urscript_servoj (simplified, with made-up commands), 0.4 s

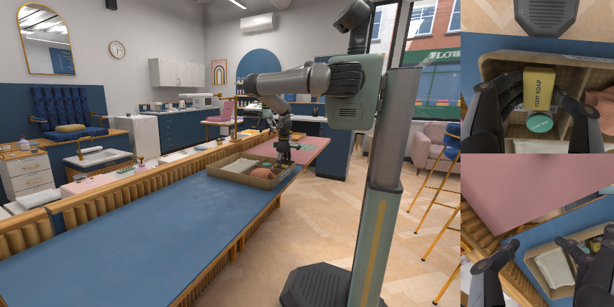R joints 115 43 -123 102 -71 15 -12, 540 -274 185, 1 1 -100, -93 38 0, 59, tips 0 -39 145, 23 102 129, 0 37 146, -23 103 129. L joints 90 -4 -114 106 -66 -7 106, 351 -65 36, 1 0 -100, 5 100 0, 43, tips 0 32 145, 23 -29 147, 0 -29 146, -23 -29 147. Torso joints 819. Base. Camera 0 1100 437, 49 -83 -27, -86 -51 0
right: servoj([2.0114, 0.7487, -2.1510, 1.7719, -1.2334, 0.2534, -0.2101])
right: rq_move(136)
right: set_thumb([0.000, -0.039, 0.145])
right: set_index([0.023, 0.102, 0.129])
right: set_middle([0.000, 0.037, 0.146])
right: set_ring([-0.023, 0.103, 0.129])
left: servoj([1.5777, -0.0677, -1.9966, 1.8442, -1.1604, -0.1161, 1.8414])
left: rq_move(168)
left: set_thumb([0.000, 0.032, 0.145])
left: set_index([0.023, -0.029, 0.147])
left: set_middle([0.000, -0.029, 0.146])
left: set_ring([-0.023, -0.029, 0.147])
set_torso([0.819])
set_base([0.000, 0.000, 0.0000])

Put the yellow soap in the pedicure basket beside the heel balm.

right: servoj([2.0095, 0.7477, -2.1514, 1.7705, -1.2321, 0.2527, -0.2102])
right: rq_move(134)
right: set_thumb([0.000, -0.040, 0.145])
right: set_index([0.023, 0.103, 0.129])
right: set_middle([0.000, 0.038, 0.146])
right: set_ring([-0.023, 0.102, 0.129])
left: servoj([1.5555, -0.0644, -2.0056, 1.8303, -1.1550, -0.1362, 1.8263])
left: rq_move(198)
left: set_thumb([0.000, 0.017, 0.141])
left: set_index([0.023, -0.020, 0.144])
left: set_middle([0.000, -0.021, 0.145])
left: set_ring([-0.023, -0.021, 0.145])
set_base([0.000, 0.000, -0.0005])
